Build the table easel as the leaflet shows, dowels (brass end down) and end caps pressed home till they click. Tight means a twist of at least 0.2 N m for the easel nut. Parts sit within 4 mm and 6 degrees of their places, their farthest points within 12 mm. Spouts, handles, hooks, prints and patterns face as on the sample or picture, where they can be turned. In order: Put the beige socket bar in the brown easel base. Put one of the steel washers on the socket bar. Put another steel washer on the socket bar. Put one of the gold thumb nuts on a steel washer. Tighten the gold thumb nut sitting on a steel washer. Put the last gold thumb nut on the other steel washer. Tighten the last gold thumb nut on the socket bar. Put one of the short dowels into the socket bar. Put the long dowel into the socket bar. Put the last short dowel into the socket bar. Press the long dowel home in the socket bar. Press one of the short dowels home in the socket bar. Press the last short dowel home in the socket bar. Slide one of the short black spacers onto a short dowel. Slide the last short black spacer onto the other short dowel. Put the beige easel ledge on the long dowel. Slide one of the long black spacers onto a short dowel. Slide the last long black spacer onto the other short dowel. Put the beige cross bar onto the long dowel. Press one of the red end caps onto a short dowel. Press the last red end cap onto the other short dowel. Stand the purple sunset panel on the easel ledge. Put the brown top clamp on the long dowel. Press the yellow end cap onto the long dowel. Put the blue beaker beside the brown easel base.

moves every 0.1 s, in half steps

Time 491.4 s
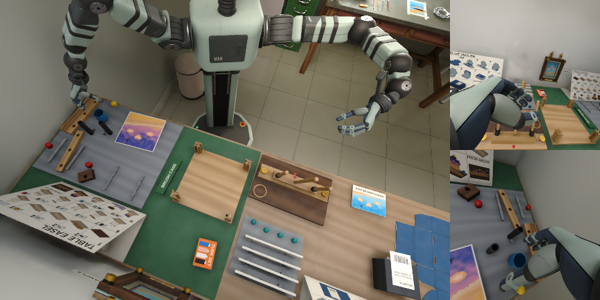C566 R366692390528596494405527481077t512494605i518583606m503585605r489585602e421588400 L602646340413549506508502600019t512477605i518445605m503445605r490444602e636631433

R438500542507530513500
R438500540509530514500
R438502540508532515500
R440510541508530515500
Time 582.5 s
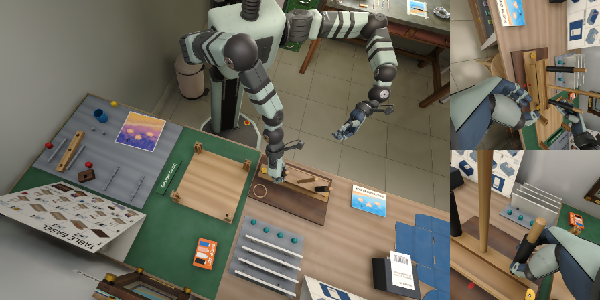C566 R568702315554584503465525410026t513519605i521555605m505559605r491536548e517601366 L620680348411505455480407530019t512477605i518445605m503445605r490444602e656637448

Rt500495500r501498505
Ri499505500r501498506
hold
hold
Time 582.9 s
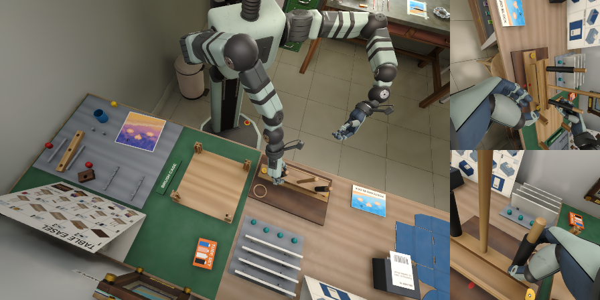C566 R568702315554584503465525410035t513515605i520562605m506563605r492534554e517601366 L620680348411505455480407530019t512477605i518445605m503445605r490444602e656637448

R494494500t500501500m500499500r500500502
R492490500
R486480501
R480472501
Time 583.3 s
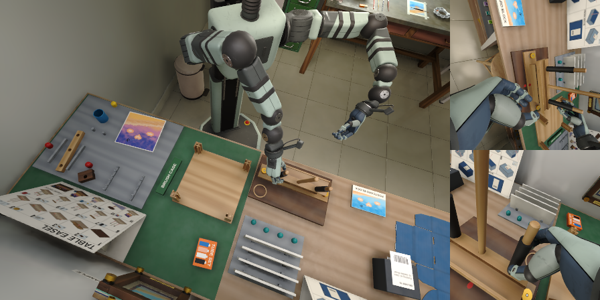C566 R567699314554584503465525410034t513516605i520562605m505562605r492534556e515600366 L620680348411505455480407530019t512477605i518445605m503445605r490444602e656637448

R477468501
R479472503
R484478499
R489486501
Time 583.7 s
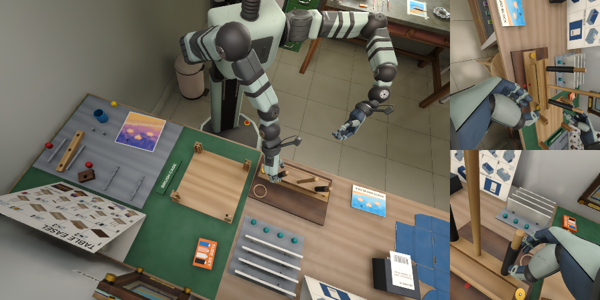C566 R563694314554584502465525410034t513516605i520562605m505562605r492534556e511595368 L620680349411505455480407530019t512477605i518445605m503445605r490444602e656637448

R493492502
hold
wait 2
Rt500499500i500502500m500501500
Rt500494501i500508502m500505501r500499504
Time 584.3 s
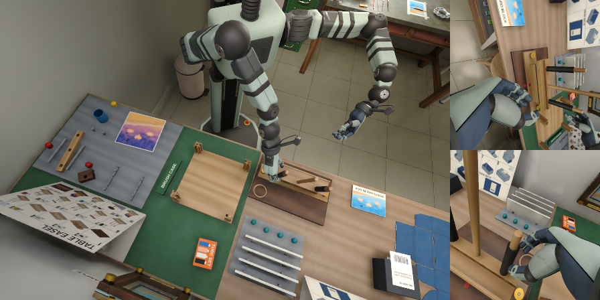C566 R563693314554584503465525410034t513516605i520563605m505563605r492534556e511594368 L620680349411505455480407530019t512477605i518445605m503445605r490444602e656637448

Rt500484501i499517502m499513502r499501521
Rt500477499i498522499m498521501r498523542
Rt500479498i498518497m498522499r497546542
Rr498555526
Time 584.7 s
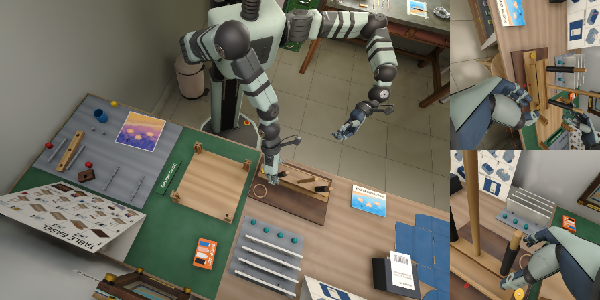C566 R563693314554584502465525410079t513493604i518584606m504585606r490561601e511594368 L620680349411505455480407530019t512477605i518445605m503445605r490444602e656637448

Rr500535507
Rr500519499
Rm500501500
hold
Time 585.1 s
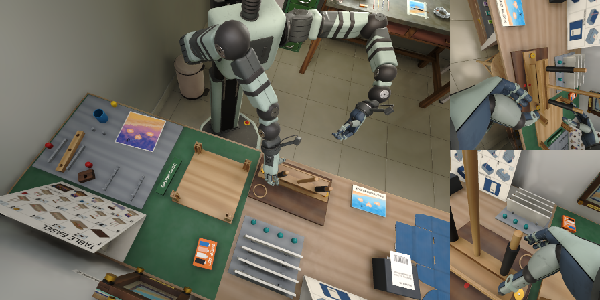C566 R563693314554584502465525410081t513490603i518587605m503589605r489589603e511594368 L620680349411505455480407530019t512477605i518445605m504445605r490444602e656637448

R493500502t500503501i500497500m500496500r500497499
R486500501500502500500t500506501i500494500m500492500r500492500
R472502499501504501500t500509501i500491500m500489500r500489500
R457502499501506501500t500511500i500492499m500489500r500489500
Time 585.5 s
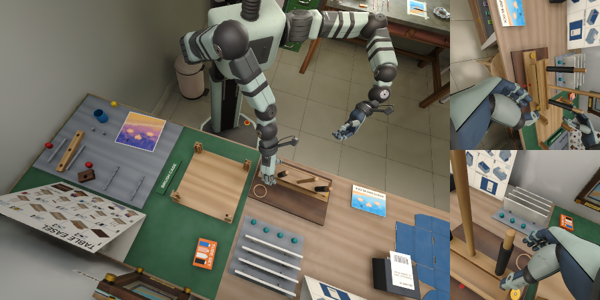C566 R559694314553585502463526411070t513497605i517578606m504580605r489580603e510594368 L620680349411505455480407530019t512477605i518445605m504445605r490444602e656637448

R441504500503508503500t500511500i500492499m500489500r500489500
R428506500502510504500t500511500i500491500m500489500r500489500
R415508499502512504500t500505500i500495500m500495500r500496500
R406510499504514504500t500505500i500494500m500495500r500495500
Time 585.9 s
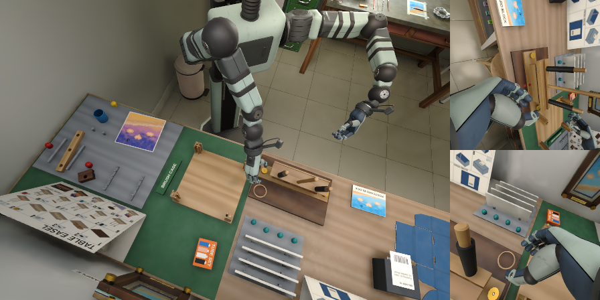C566 R544695313551586499455526414050t513508605i517570605m504570605r489570602e503592367 L620680349411505455480407530019t512477605i518445605m503445605r490444602e656637448

R402510498504514504500t500504500m500497500
R399510498503514506500t500504500
R401510500503514506500t500504500i500498500
R401510500503514506500t500501500i500499500
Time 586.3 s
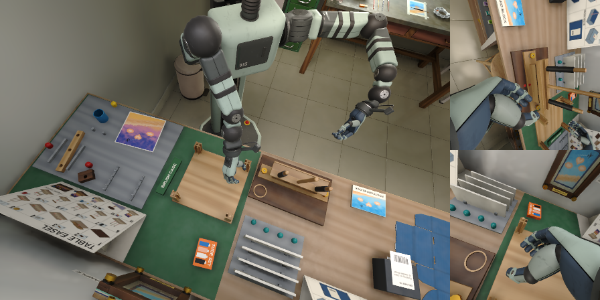C566 R523698313548588496445526420042t513512605i517566605m504567605r489567602e493590365 L620680348411505455480407530019t512477605i518445605m503445605r490444602e656637448

R402510498503514506500t500502500i500498500m500499500
R401512497505514507500t500500499i500501500
R401512497505514507500t500500499i500501500
R401510497503514506500t500499500
